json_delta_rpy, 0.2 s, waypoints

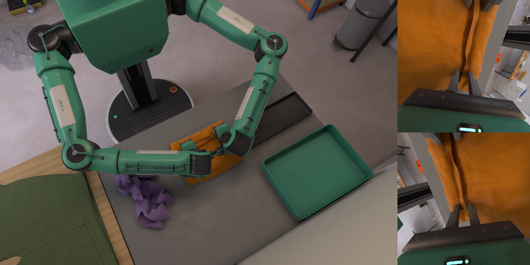R 538 12 790, -58 1 -81, 81 -4 -58, 22. L 541 152 790, -58 2 -82, -82 3 58, 22. Base. Camera 899 -113 1767, -38 19 -91, 49 87 -2

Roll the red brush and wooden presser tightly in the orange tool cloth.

{"right": {"position": {"x": 2.7, "y": 0.8, "z": 2.0}, "rotation": {"roll": 0.0, "pitch": -0.1, "yaw": 0.0}}, "left": {"position": {"x": 2.7, "y": 0.8, "z": 2.0}, "rotation": {"roll": -0.2, "pitch": 0.0, "yaw": 0.0}}, "base": {"forward": -0.1, "left": -0.5, "turn_left": 0.0}}
